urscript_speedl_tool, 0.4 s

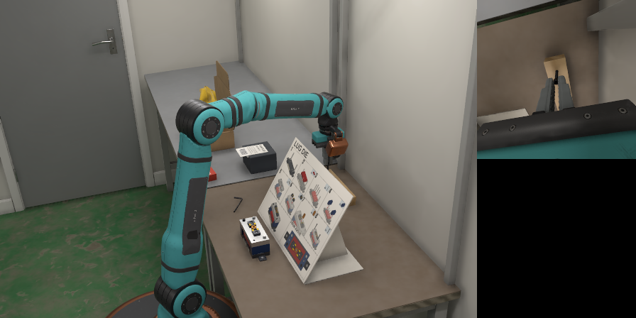R 270 1020 1929, 0 100 0, 96 0 28, 8. Base. Camera 1108, -3 46 89, 100 6 0

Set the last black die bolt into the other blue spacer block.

speedl(in_tool([-0.019, -0.098, -0.141, 0.01, 0.00, -0.87]), a=5)
rq_move(255)
set_base([0.000, 0.000, 0.000])
